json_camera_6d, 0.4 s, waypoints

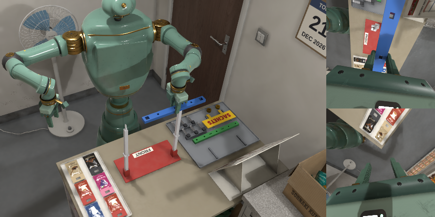R -510 53 1596, -6 71 70, -16 68 -71, 55. L 54 0 1583, -7 71 70, 49 63 -59, 30. Base. Camera 1543, 7 -71 -70
{"right": {"position": [-0.510, 0.053, 1.596], "rotation": [0.984, 0.159, -0.076, -0.165, 0.683, -0.712], "gripper": 0.055}, "left": {"position": [0.054, 0.000, 1.583], "rotation": [0.866, -0.301, 0.399, 0.495, 0.634, -0.595], "gripper": 0.030}, "base": [0.000, 0.000, 0.000]}

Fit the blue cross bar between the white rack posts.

{"right": {"position": [-0.510, 0.053, 1.596], "rotation": [0.984, 0.159, -0.075, -0.165, 0.683, -0.712], "gripper": 0.055}, "left": {"position": [-0.037, 0.008, 1.576], "rotation": [0.871, -0.305, 0.386, 0.488, 0.636, -0.598], "gripper": 0.000}, "base": [0.000, 0.000, 0.000]}
